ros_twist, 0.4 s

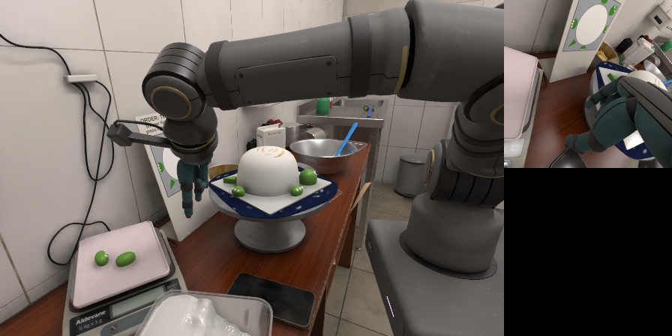R 503 110 978, 9 8 -99, 14 -99 -7, 30, tips 12 10 104, 13 69 106, 5 37 62. Base. Camera 324 469 1182, 20 -91 -35, -98 -20 -3

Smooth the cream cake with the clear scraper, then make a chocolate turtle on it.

twist: {linear: {x: 0.266, y: 0.052, z: -0.079}, angular: {x: 0.02, y: -0.26, z: 0.95}}
gripper: {position: 0.031}
thumb: {thumb_x: 0.000, thumb_y: 0.000, thumb_z: 0.000}
index: {index_x: 0.000, index_y: 0.000, index_z: 0.000}
middle: {middle_x: 0.000, middle_y: 0.000, middle_z: 0.000}
cmd_vel: {linear: {x: 0.000, y: 0.000}, angular: {z: 0.000}}
